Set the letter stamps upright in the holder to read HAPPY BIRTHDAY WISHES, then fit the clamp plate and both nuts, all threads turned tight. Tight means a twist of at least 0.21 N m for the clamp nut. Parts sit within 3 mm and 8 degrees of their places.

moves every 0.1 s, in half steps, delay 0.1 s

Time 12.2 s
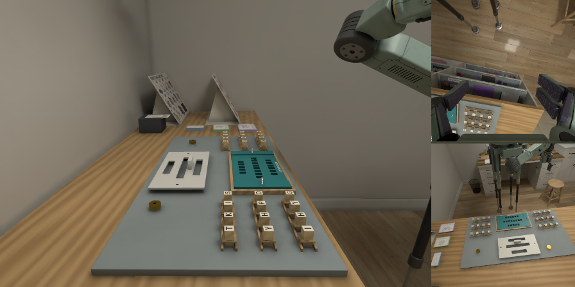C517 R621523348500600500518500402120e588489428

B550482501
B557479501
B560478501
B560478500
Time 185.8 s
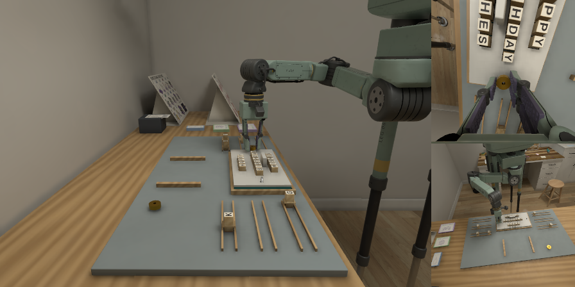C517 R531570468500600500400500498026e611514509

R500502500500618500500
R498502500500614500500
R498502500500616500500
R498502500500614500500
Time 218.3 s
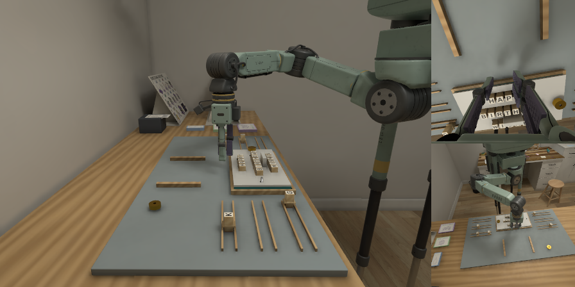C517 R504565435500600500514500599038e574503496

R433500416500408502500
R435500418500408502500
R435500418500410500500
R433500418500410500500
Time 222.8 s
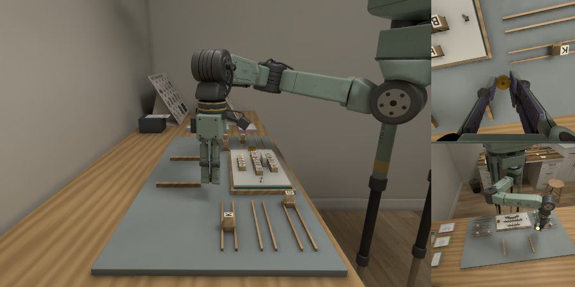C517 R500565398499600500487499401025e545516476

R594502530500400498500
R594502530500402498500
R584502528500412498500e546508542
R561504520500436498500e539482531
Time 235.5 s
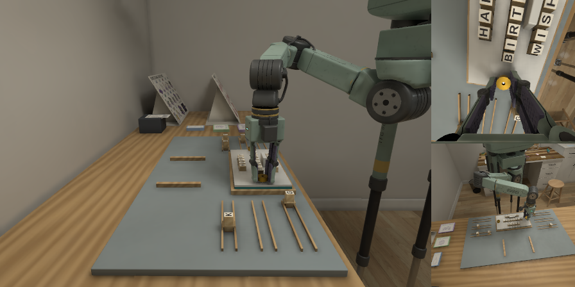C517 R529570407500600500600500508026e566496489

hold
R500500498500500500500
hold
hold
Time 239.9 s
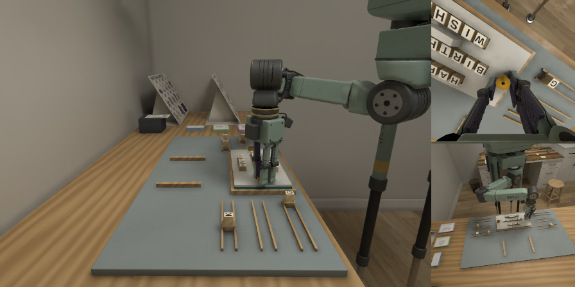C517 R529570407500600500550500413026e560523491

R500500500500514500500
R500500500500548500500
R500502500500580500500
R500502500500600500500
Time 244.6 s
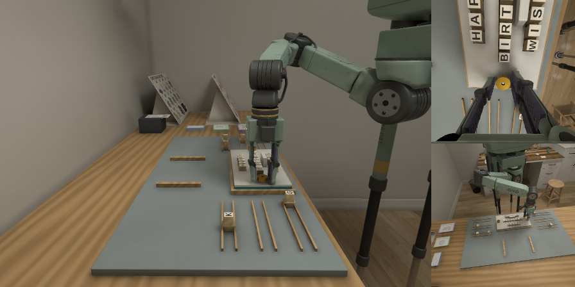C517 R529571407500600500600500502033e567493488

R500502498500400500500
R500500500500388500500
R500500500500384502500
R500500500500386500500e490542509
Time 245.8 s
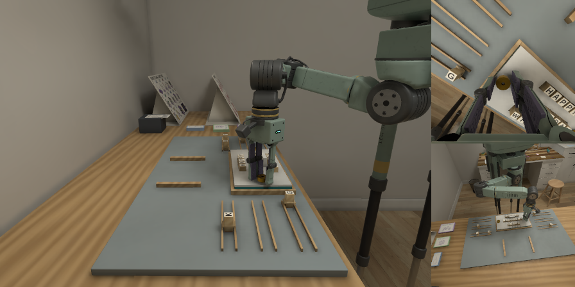C517 R529571407500600499432500573033e562514492

R500500500500386500500
R500500500500382500500
R500500500500386500500
R500500500500386500500
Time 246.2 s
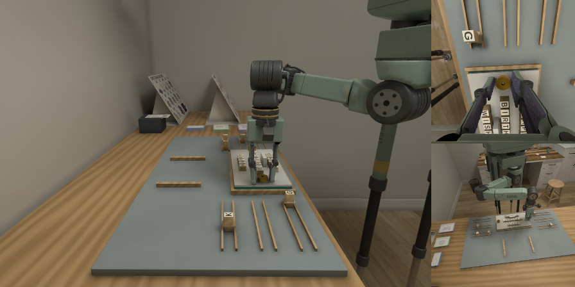C517 R529571407500600500400500498033e561520492

R500500500500384500500e496512497
R500500500502384500500e500486500
R500500500502384500500
R500500502500386500500
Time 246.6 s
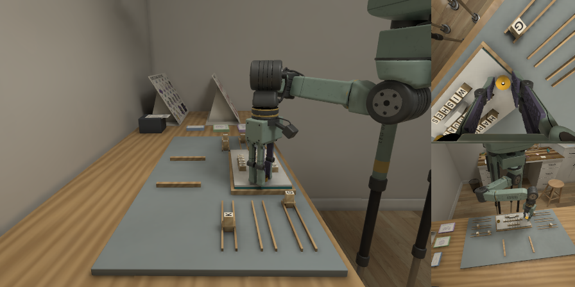C517 R529571407500600500434500425033e560521491

R498500500500382500500
R498500500500386500500e502486500
R500500498500394500500e504480503
R500500502500412500500
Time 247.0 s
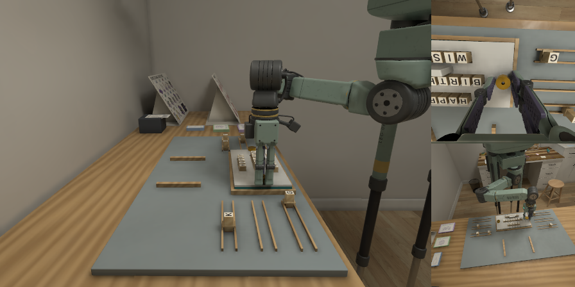C517 R529571407500600500510500401034e560522491

R500500500500446500500
hold
hold
R500500500500500500490
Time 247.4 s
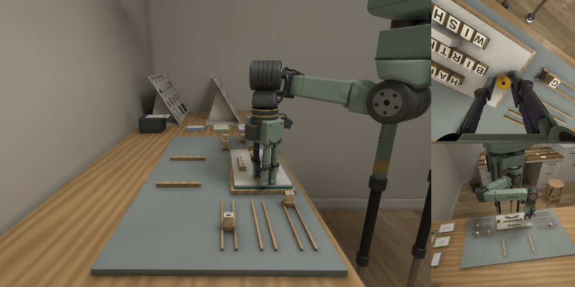C517 R529571407500600500549500413033e560522491

hold
hold
hold
R500500500500508500500
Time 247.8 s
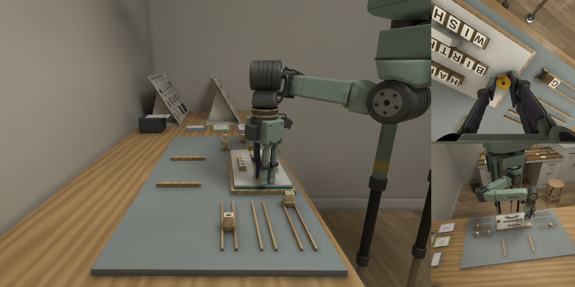C517 R529571407500600500549500413026e560522491

R500500500500540500500
R502500500500574500497
R502500500500600500500
R502500500500610500500
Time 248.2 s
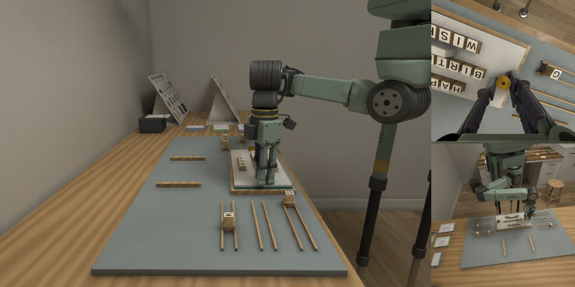C517 R529571407500600500524500403026e560520491

R500500500500614500500
R500500500500616500500
R500500498500618500500
R500500498500614500500
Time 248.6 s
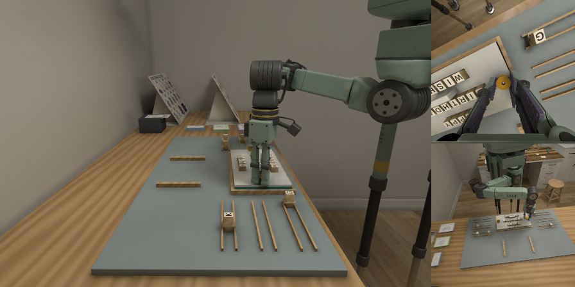C517 R529571407500600500446500416025e562514491

R500500498500614500500
R500500498500618500500
R500500500500614500500
R498500500500616502500
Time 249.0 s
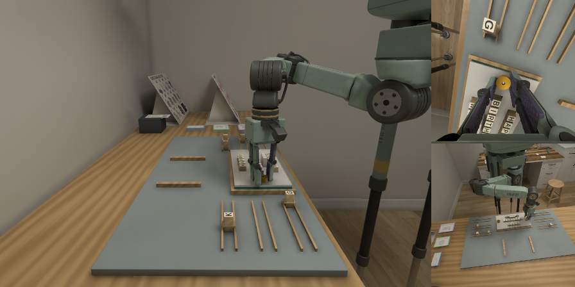C517 R529571407500600500402500482025e563508491

R498500500500616502500
R498500500500616500500
R498500500498614500500
R498500500500618500500e503488496
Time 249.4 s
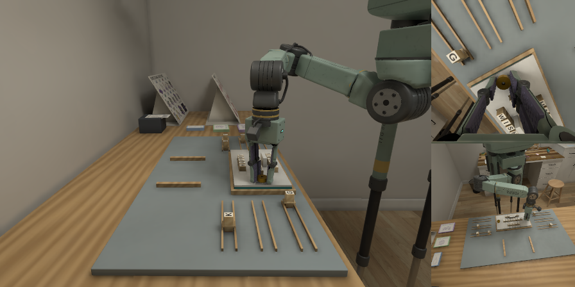C517 R529571407500600500420500560025e565501490

R500500500500616500500e500500500
R500500500500616500500e500502500
R500500500500616500500e498508502
R500500502500616500500
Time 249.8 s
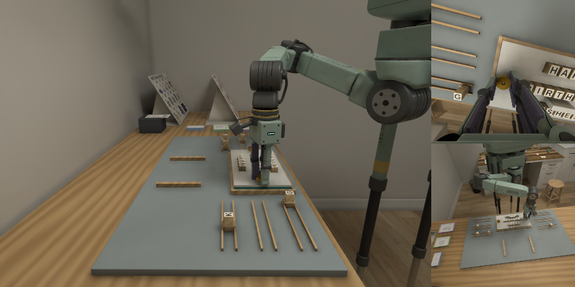C517 R529571407500600500491500600025e565499489

R500500502500618500500e504490501
R500500502500618500500e502500502
R500500500500616500500
R500500500500612500500e505478495
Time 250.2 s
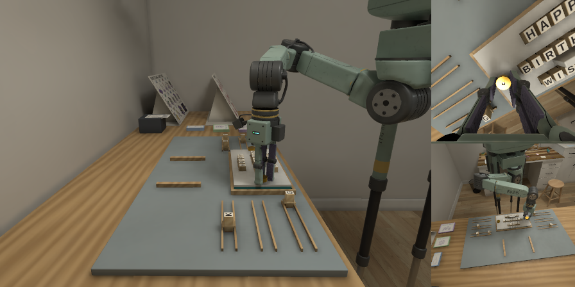C517 R529571407500600500568500574025e565498489

R500500502500604500500e502502502
R500500502500590500500e497514504
R500500500500554500500
R500500500500520500500
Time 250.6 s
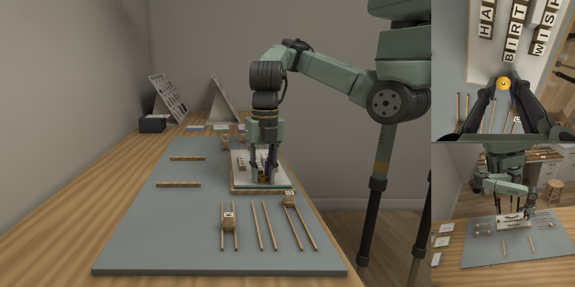C517 R529571407500600500600500509025e565498489

hold
hold
R502500500500500500508
hold
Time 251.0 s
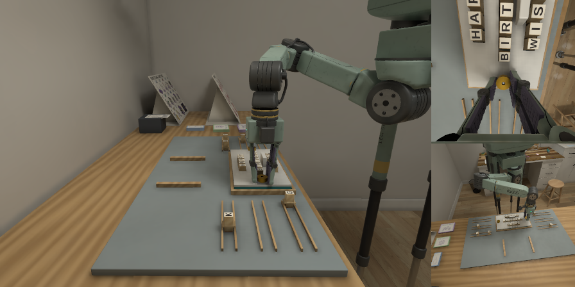C517 R529571407500600500600500500025e565498489

hold
hold
R498500500500496500500
R498500500500484500500
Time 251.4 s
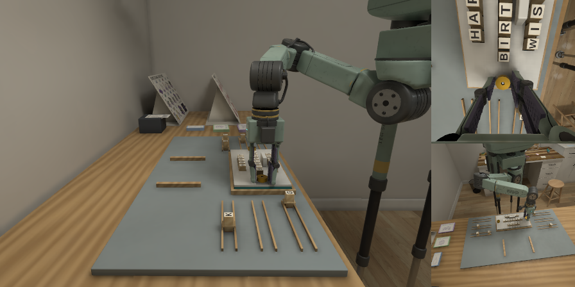C517 R529571407500600500600500500033e565498489

R500500500500464500500
R500500500500430500500
R500500500500402500500
R500500500500388500500
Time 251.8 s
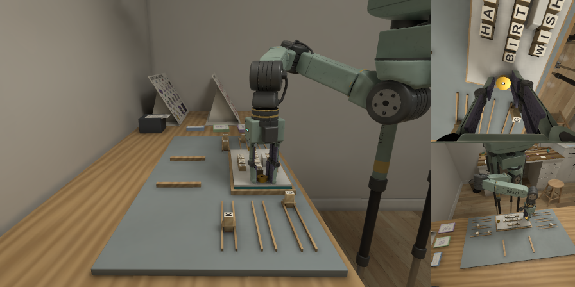C517 R529571407500600500596500527033e565500490

R500500498500384500500e491538507
R500500498500384500500
R500502500500384500500
R502500500500384500500
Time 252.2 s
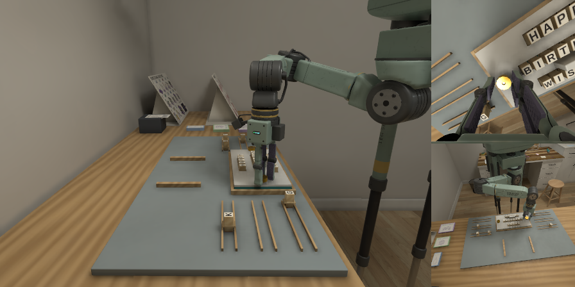C517 R529571407500600500546500589033e563507491

R502500500502384500500
R500500500500386502500e492534499
R500500500500384500500
R500500500500384500500
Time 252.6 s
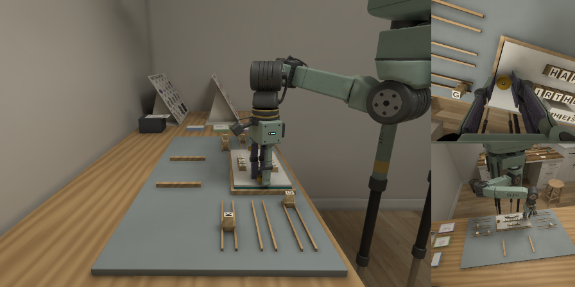C517 R529571407500600500466500594033e562514491

R500500500500382500500
R500500500500384500500
R500500500500384500500
R500500500500386500500
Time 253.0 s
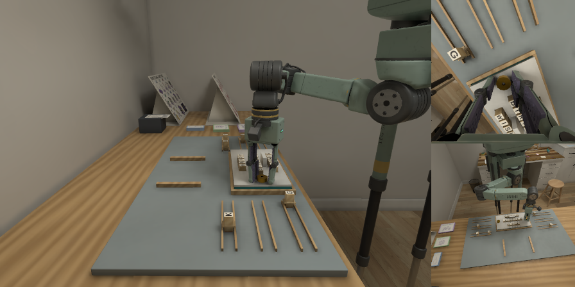C517 R529571407500600500407500538033e561519491

R500500500500386500500
R500500500500386502500e500498498
R500500502500386502500e504488501
R500500502502384500500
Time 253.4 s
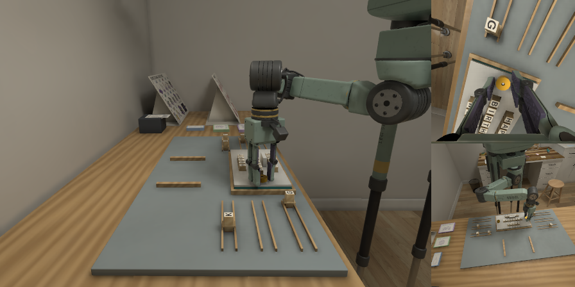C517 R529571407500600499409500458033e560522491

R500500500500384500500
R500502500500384500500e498506498
R500500500500384500500e504486503
R500500500500384500500
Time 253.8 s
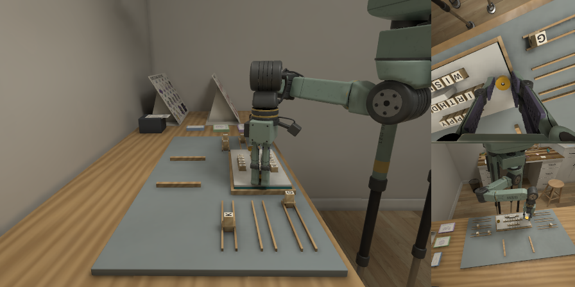C517 R529571407500600500469500405033e560523491

R500500500500392500500
R500500500500418500500
R500500500500450500500
R500500500500476500500
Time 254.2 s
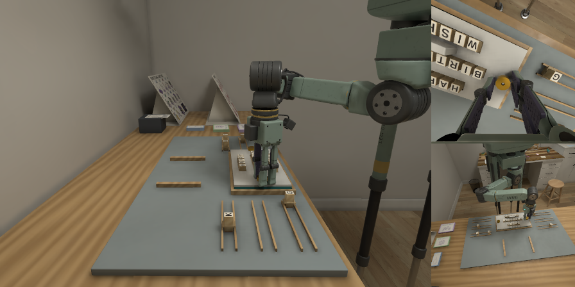C517 R529571407500600500541500409033e560523491

hold
hold
R500500500500502500482
hold
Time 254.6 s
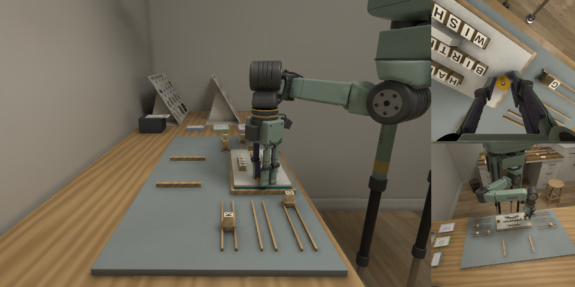C517 R529571407500600500551500414033e560524491

hold
hold
hold
hold
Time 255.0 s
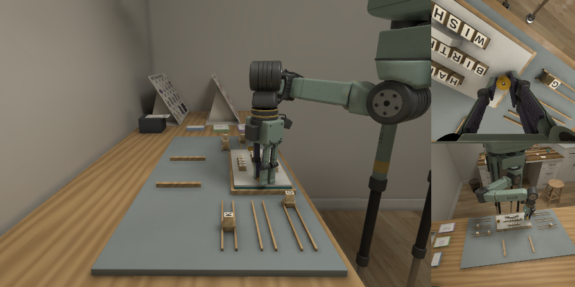C517 R529571407500600500550500414025e560524491

R500500498500506500500
R500500498500534500500
R500500498500564500500
R500500500500592500500
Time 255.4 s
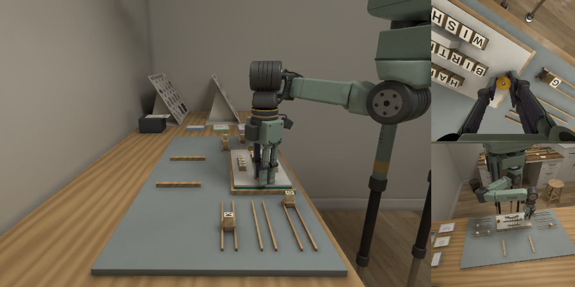C517 R529571407500600500542500409025e560523491

R500500500500606500500
R500500500500616500500
R500500498500616500500
R500500498500616500500
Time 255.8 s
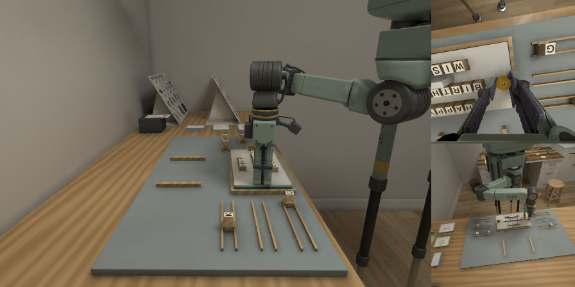C517 R529571407500600500471500404025e561519491

R500500500500616500500
R500500500500616500500
R500500500500616500500
R500500500500616500500
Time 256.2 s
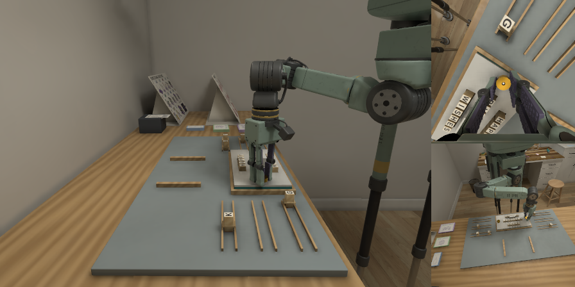C517 R529571407500600500410500456025e562513491

R500500500500616500500
R500500500500616500500
R500500500500616500500
R500500500500614500500
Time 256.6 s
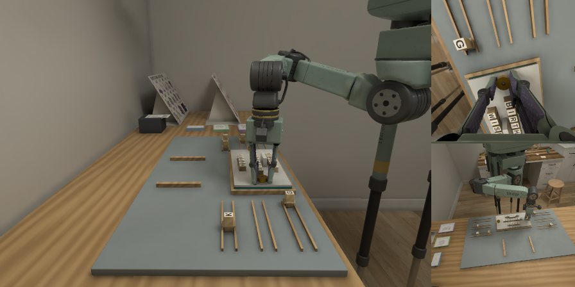C517 R529571407500600500407500537025e564506491

R500500500500618500500
R500500500500616500500
R500500500500614500500e502494500
R500500502500598500500e497516506
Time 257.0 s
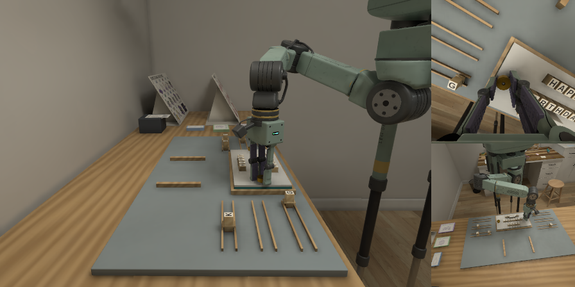C517 R529571407500600500465500594025e565498489

R500500502500584500500
R500500500500568500500
R500500500500558500500e504490499
R500500500500552500500e497518506
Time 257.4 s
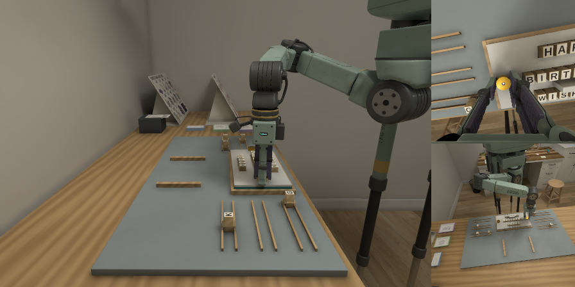C517 R529571407500600500525500597025e565498489

R500500500500544500500
R500500500500536500500e499510506
R500500500500528500500
R500500500498518500500
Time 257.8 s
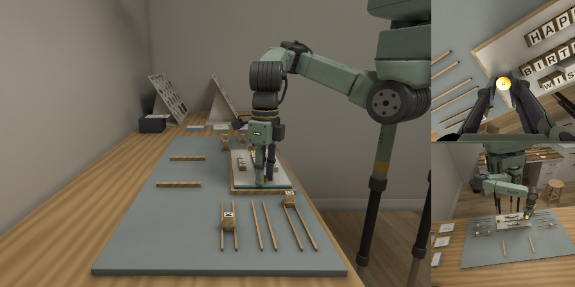C517 R529571407500600500554500584025e565500489

hold
hold
R500500500500508500500
R500500500500514500500
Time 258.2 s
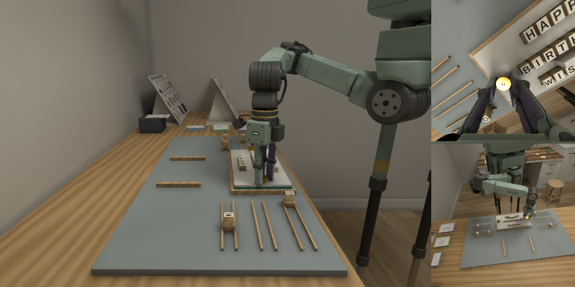C517 R529571407500600500560500580025e565500490

R500500500500518500500
R502500498500518502500
R502500498500516502500
R500500498498510500500
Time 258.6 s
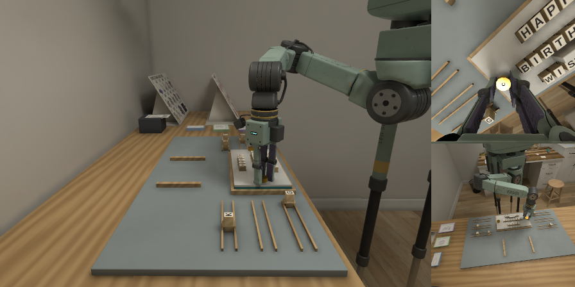C517 R529571407500600500568500574025e565499489

R500500500500500500500
hold
hold
hold
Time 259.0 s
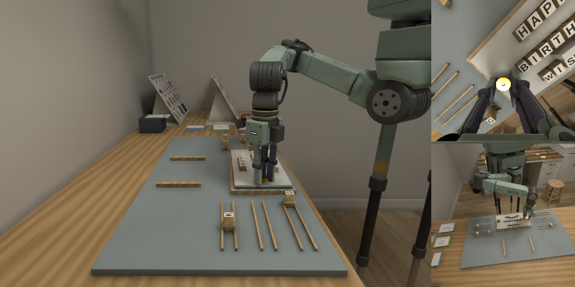C517 R529571407500600500570500571025e565498489

hold
R500500500500500500500
R500500500500514500500
R500500500500526500500
R500500500500524500500
hold
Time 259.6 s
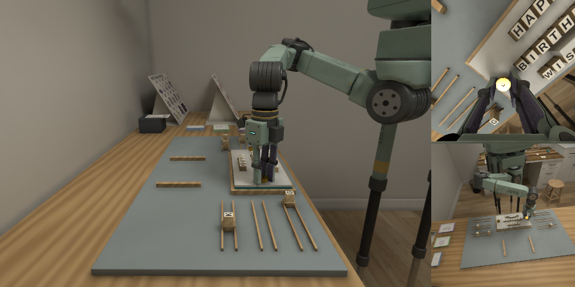C517 R529571407500600501577500564025e565497489

hold
R500500498500502500510
hold
hold
